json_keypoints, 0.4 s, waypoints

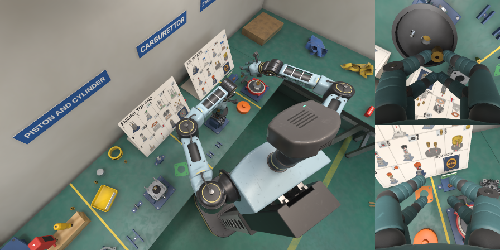R 602 -379 252, 74 7 -67, 9 -100 0, 32, tips 19 -24 131, 19 24 131, -19 24 131, -19 -24 131. L 465 -86 192, 7 11 -99, -82 57 0, 10, tips 18 13 130, 19 -14 130, -19 -6 127, -19 6 128. Base. Camera 56 337 1144, 38 -22 -90, -49 -87 0
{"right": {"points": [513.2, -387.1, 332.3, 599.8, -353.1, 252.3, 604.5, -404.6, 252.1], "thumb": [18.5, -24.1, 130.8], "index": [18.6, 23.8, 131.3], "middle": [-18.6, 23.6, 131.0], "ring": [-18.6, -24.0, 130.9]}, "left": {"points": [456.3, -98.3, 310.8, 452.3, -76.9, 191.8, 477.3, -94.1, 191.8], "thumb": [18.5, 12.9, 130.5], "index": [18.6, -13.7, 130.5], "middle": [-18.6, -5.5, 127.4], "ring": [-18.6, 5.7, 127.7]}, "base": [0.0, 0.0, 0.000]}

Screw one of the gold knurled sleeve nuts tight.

{"right": {"points": [513.2, -387.6, 332.1, 599.8, -353.4, 252.0, 604.5, -405.4, 251.9], "thumb": [18.5, -24.5, 130.9], "index": [18.6, 24.5, 131.0], "middle": [-18.6, 23.9, 131.1], "ring": [-18.6, -24.3, 131.0]}, "left": {"points": [457.8, -100.1, 311.4, 453.2, -73.7, 192.3, 483.5, -107.6, 192.3], "thumb": [18.5, 21.3, 131.0], "index": [18.6, -21.2, 130.8], "middle": [-18.6, -16.2, 129.3], "ring": [-18.6, 16.6, 129.5]}, "base": [0.0, -0.1, 0.000]}
